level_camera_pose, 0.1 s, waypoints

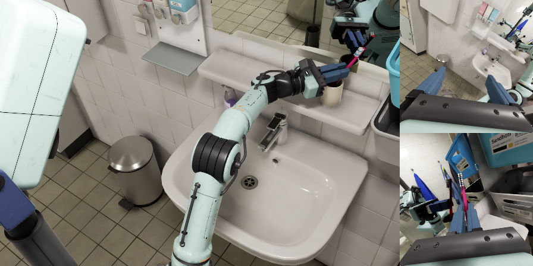R 297 741 871, 96 4 27, 25 20 -95, 11. L -601 729 372, 31 38 87, 94 -23 -24, 94. Camera 1991, -9 73 68, 99 12 0
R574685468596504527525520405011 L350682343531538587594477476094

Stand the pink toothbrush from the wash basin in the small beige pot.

R574686468596504526525520405008
